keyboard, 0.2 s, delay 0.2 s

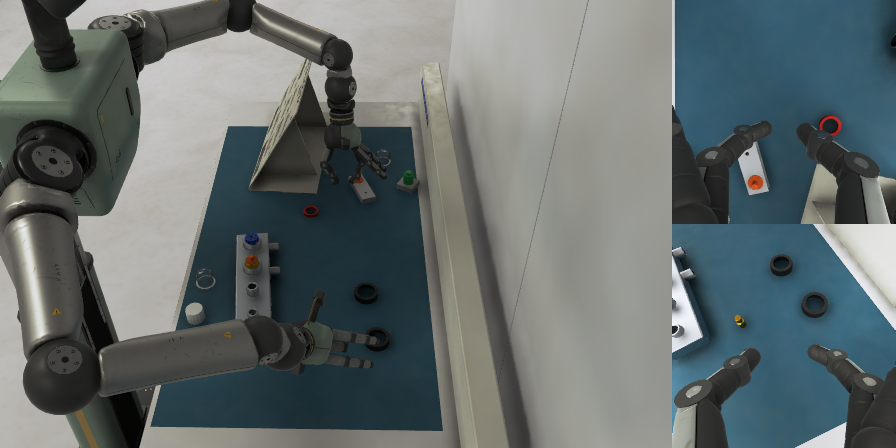R -39 1054 867, 26 71 66, 93 -1 -36, 46, tips 0 -32 144, 23 102 129, 0 31 146, -23 102 129. L 6 1065 1396, 3 96 -28, -100 2 -3, 24, tips 0 22 145, 23 -101 131, 0 -20 147, -23 -102 129. Base. Camera 2095, -1 66 75, 100 1 0

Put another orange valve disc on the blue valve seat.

L> d9 f11 w44 i4 e1
